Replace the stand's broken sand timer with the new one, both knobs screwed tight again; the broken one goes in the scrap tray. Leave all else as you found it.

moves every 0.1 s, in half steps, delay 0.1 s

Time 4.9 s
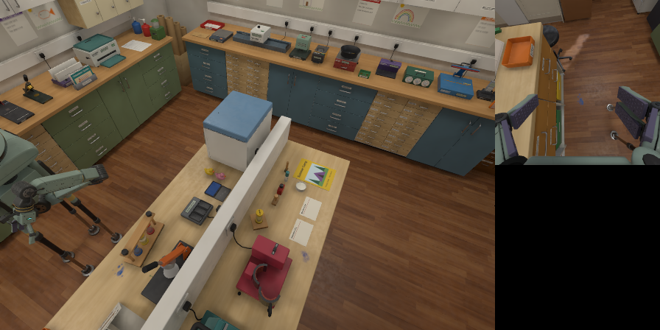C550 R240781371476581447415509552120e285786469

hold
B503502499
B510508498
B521515496
B532523495
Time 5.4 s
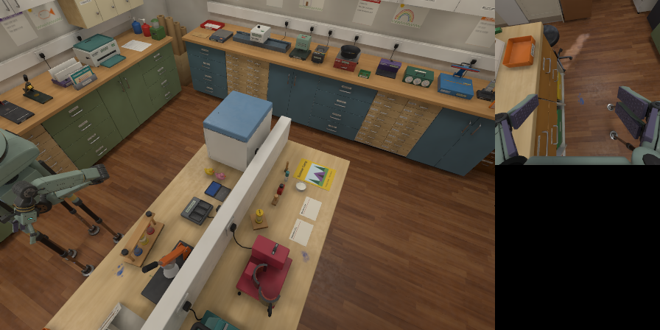C550 R242781372476581447415510552120e287786469

B541529493
B547534492
B551536491
B553537490
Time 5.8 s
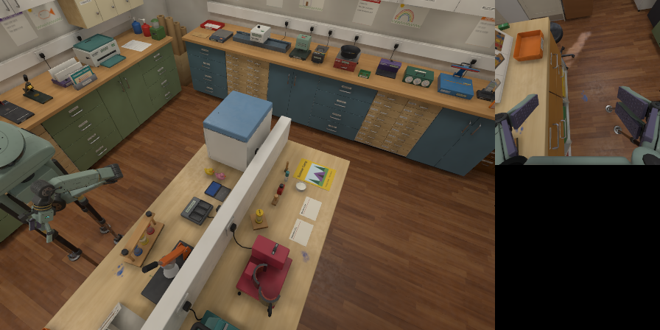C550 R262781374475581447416509554120e307786470

B554538490
B550536491
B545533492
B538528493
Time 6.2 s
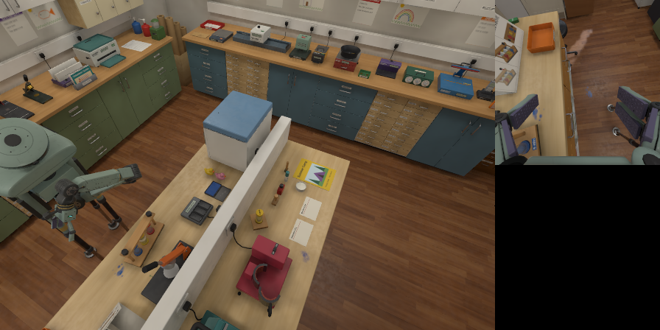C550 R286781376473581448418509556120e334786471

B529521495
B520514496
B510506498
hold
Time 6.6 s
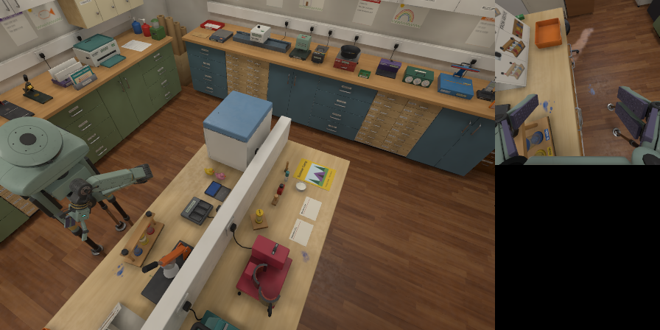C550 R299781376472581448419509557120e350786471

hold
hold
hold
hold
hold
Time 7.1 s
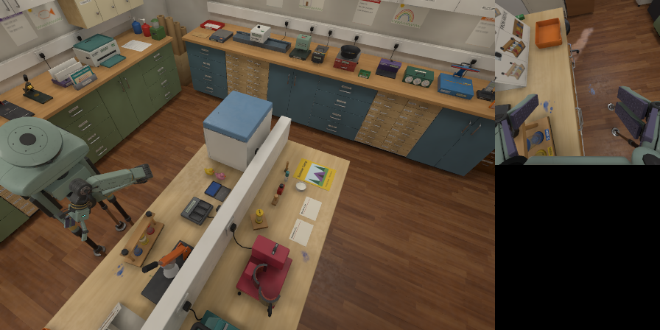C550 R299781376473581448419509557120e351786471

R512500507503504499460
R526500516506508496460
R550502531511516493460
R573502546514524490500
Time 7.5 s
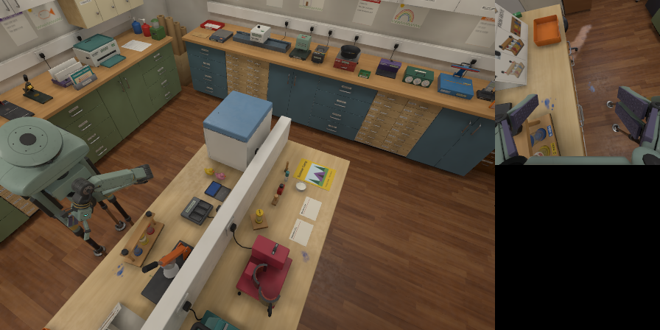C550 R302781379472583452421509561120e351787471

R585504552517528487500e490496526
R592504557521530484500e472460549
R592504557519528483460e461442556
R594506558517530483460e458440551
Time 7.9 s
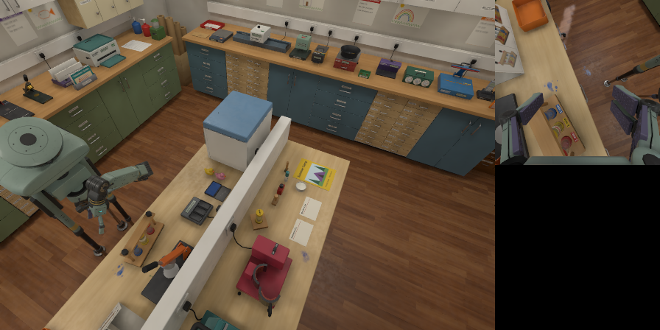C550 R321782390471590468437507577104e349787476

R594508558518530481460e460442541
R596510558516530480460e460446534
R596514558514530479460e464456528
R594520558514530479500e474472520
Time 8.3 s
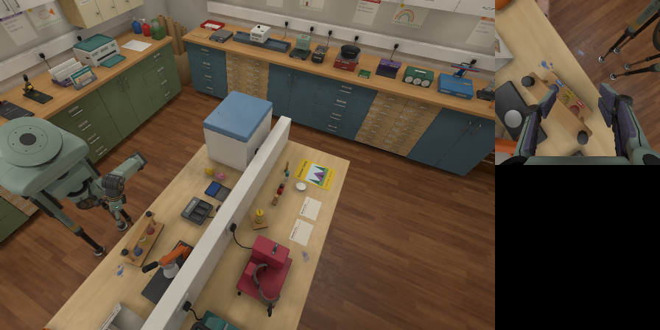C550 R340784402477596484456505590068e341776485

R591526554513530477500e483486517
R589534554511530476500e482490521
R580544548511530476500e475486527
R565552538508526477500e480498527
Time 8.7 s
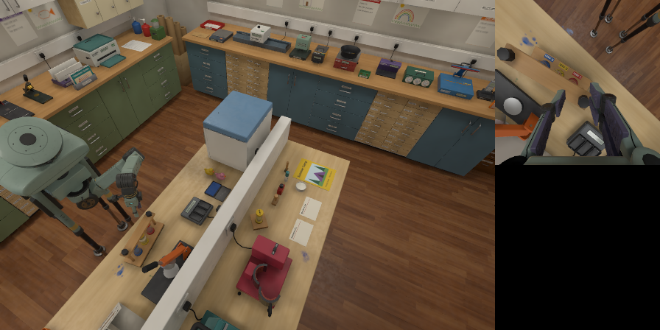C550 R359790413490599495477502597042e337772489

R542546524506520483500
R525536513504512489500
R511518506502506494500
hold
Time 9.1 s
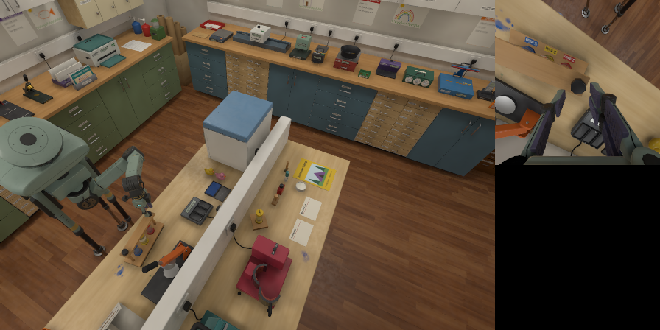C550 R367799418499600500490500599042e335774493

hold
hold
R498504499
R494510498
R492518499
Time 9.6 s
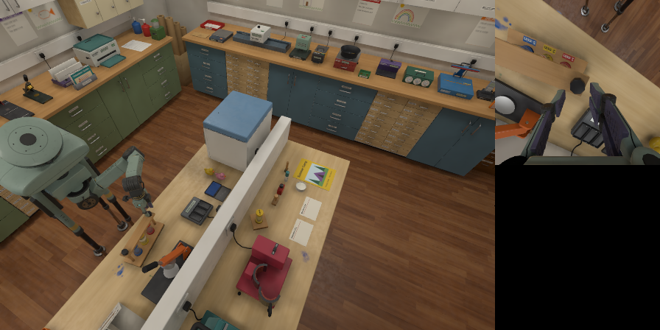C550 R367799418500600500490500600042e335774494

R492524499500498500500e489496513
R494528500e482486515
R496526501e485488512
R500518500e493498508
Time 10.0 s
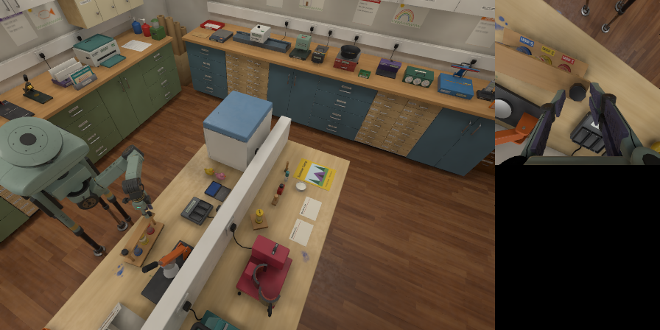C550 R365804418500600500489500599042e333774496

R503510499
R500506500
R500502500
hold
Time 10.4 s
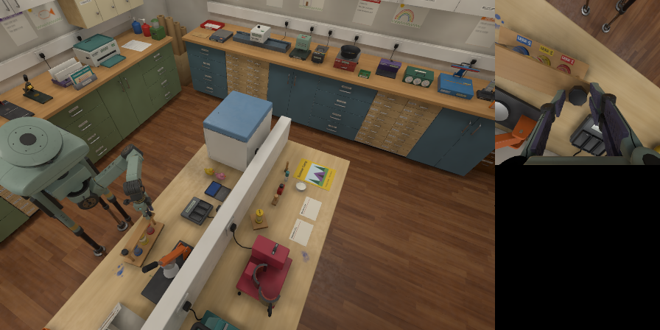C550 R365807418500600500489500599042e332773497

R500500500500500500482
hold
hold
hold
hold
